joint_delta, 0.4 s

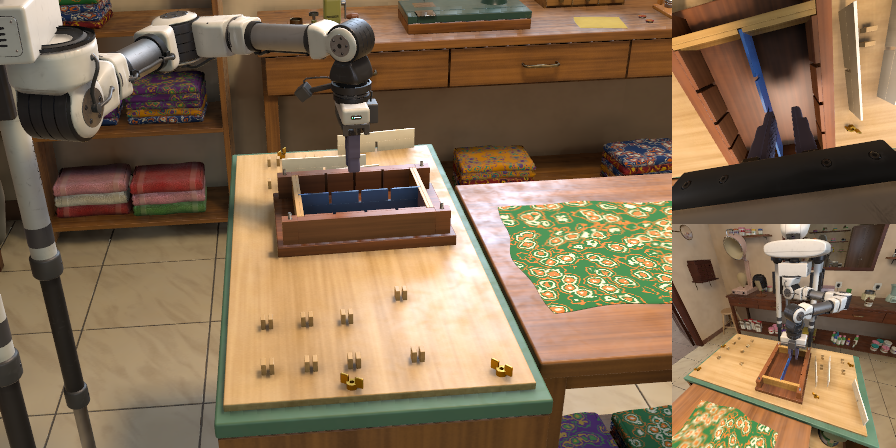R joints -71 91 85 108 88 95 140, 700 140 121, 0 0 -100, -4 100 0, 20. Torso joints 604. Base. Camera 572 -1279 743, 6 88 -46, 100 -8 -2

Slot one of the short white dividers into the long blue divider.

R384481506486521499581500 T502 B500500500
